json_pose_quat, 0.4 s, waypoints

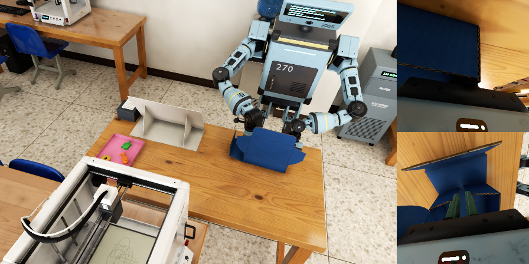R 481 -170 76, -5 -1 -100, -100 5 4, 14. L 492 73 25, 51 -3 -86, 4 100 -1, 9. Base. Camera 1653 -192 1219, -71 -16 -69, -27 96 6
{"right": {"position": [0.481, -0.170, 0.076], "rotation": [0.019, 0.691, -0.723, -0.012], "gripper": 0.014}, "left": {"position": [0.492, 0.073, 0.025], "rotation": [0.264, 0.017, 0.964, -0.009], "gripper": 0.009}, "base": [0.000, 0.000, 0.000]}

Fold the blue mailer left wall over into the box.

{"right": {"position": [0.481, -0.171, 0.068], "rotation": [0.021, 0.690, -0.724, -0.013], "gripper": 0.017}, "left": {"position": [0.490, 0.075, 0.011], "rotation": [0.279, 0.020, 0.960, -0.009], "gripper": 0.019}}
